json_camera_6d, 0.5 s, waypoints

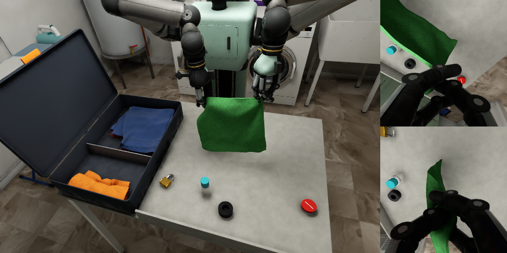R 55 -91 913, 20 80 57, 35 -60 72, 0, tips 0 -2 144, 23 -9 140, 0 13 149, -23 -12 140. L 252 -101 796, 5 82 56, 98 -15 14, 0, tips 0 -5 141, 23 12 140, 0 -18 151, -23 12 140. Base. Camera 853, -10 -71 -70
{"right": {"position": [0.055, -0.091, 0.913], "rotation": [-0.916, -0.049, 0.399, 0.346, -0.601, 0.720], "gripper": 0.000, "thumb": [0.000, -0.002, 0.144], "index": [0.023, -0.009, 0.140], "middle": [0.000, 0.013, 0.149], "ring": [-0.023, -0.012, 0.140]}, "left": {"position": [0.252, -0.101, 0.796], "rotation": [-0.201, -0.545, 0.814, 0.978, -0.151, 0.141], "gripper": 0.000, "thumb": [0.000, -0.005, 0.141], "index": [0.023, 0.012, 0.140], "middle": [0.000, -0.018, 0.151], "ring": [-0.023, 0.012, 0.140]}, "base": [0.000, 0.000, 0.000]}

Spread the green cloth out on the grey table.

{"right": {"position": [0.052, -0.100, 0.902], "rotation": [-0.938, -0.129, 0.321, 0.333, -0.585, 0.739], "gripper": 0.000, "thumb": [0.000, 0.020, 0.129], "index": [0.023, -0.009, 0.140], "middle": [0.000, -0.011, 0.139], "ring": [-0.023, -0.012, 0.139]}, "left": {"position": [0.265, -0.080, 0.820], "rotation": [-0.538, -0.473, 0.698, 0.841, -0.355, 0.408], "gripper": 0.000, "thumb": [0.000, -0.020, 0.130], "index": [0.023, 0.012, 0.140], "middle": [0.000, 0.010, 0.139], "ring": [-0.023, 0.012, 0.140]}, "base": [0.000, 0.000, 0.000]}
